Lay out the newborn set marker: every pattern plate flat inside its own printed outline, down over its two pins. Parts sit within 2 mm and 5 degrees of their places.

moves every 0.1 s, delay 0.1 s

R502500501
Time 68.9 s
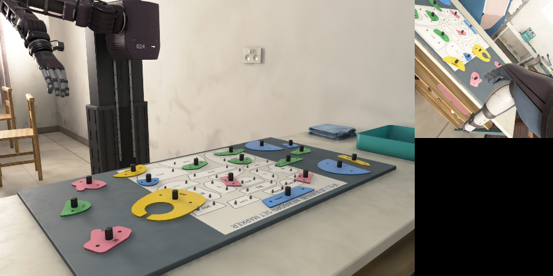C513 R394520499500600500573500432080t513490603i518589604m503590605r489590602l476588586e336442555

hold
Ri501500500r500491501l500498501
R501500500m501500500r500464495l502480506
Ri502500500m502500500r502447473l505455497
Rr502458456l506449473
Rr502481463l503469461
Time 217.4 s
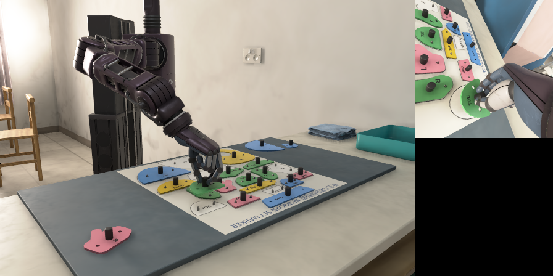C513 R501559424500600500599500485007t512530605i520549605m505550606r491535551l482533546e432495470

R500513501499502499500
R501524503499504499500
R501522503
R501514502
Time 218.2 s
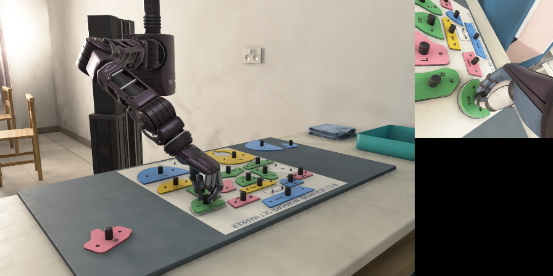C513 R501569425501600498598499481007t512530605i520549605m505550606r491535551l482533546e435496470

hold
R500501501
hold
hold
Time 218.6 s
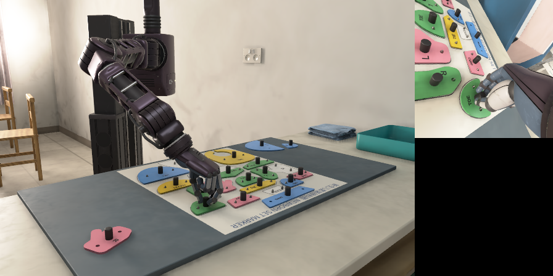C513 R501571425501600499598499481007t512530605i520549605m505550606r491535551l482533546e436497470

R500500501t501505499i500498499m500497499
Rt500502500i500499500m500499500
R500500501t500499500i500501500m500501500
Rt500497500i500503500m500503500
Rt500495500i500505500m500505500
R500497501t500492500i500508500m500507500r500500502l500500501
R500488502t500495500i500505500m500504500r500499502l500499502
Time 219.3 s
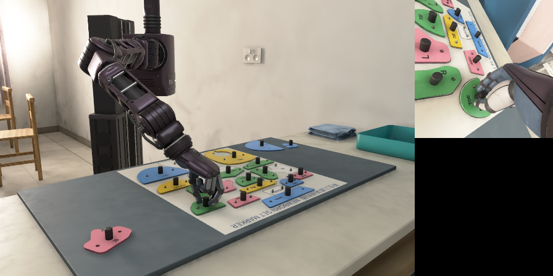C513 R501571424501600499598499481018t512524605i520554605m505555606r491534552l482533547e436497470

R502479502r500499503
R511477505r500500502l500499502
R521480508500501500500r500500502
R535485512500502500500
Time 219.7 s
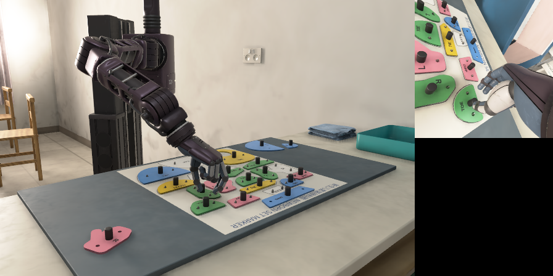C513 R505562426501600499598499481023t512522605i520557605m505557606r491534554l482532549e435495470

R544489515500502501500l501501501
R550494517500502501500
R550497517501502500500
R550498517501503500500
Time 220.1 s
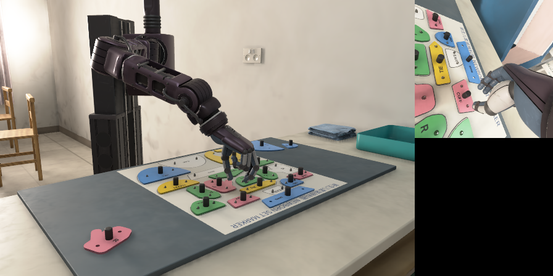C513 R524560432500600500597500478023t512522605i520557605m505557606r491534555l482533550e447496468

R550499517
R547502516499502500500e542501503
R542506515500502500500e540501506
R531508511
